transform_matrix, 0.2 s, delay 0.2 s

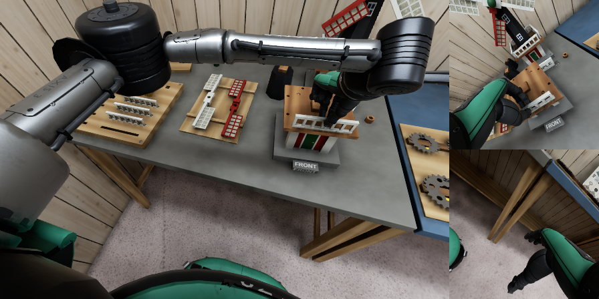R 115 -449 669, 1 1 -100, 100 0 1, 96, tips 15 -12 123, 21 106 124, 4 106 125, -13 107 122, -28 104 102. L 481 -94 995, 1 3 -100, -99 -12 -1, 5, tips 15 -36 124, 24 -56 126, 6 -56 125, -10 -43 56, -22 -42 51. Base. Head 17 49. Camera 115 23 1316, 55 19 -81, 29 -96 -3
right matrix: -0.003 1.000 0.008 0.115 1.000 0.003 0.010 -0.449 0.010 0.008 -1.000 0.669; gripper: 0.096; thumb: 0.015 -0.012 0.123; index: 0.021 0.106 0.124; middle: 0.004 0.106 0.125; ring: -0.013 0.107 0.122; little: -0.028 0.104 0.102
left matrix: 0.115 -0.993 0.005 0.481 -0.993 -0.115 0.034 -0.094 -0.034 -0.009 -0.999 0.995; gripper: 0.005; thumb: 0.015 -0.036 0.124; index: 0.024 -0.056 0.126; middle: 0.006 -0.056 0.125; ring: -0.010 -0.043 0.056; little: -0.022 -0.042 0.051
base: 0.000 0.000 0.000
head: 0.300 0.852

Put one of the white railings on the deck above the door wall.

left matrix: 0.115 -0.993 0.005 0.481 -0.993 -0.115 0.036 -0.094 -0.035 -0.009 -0.999 0.995; gripper: 0.010; thumb: 0.015 -0.033 0.124; index: 0.024 -0.059 0.125; middle: 0.006 -0.059 0.125
head: 0.298 0.850
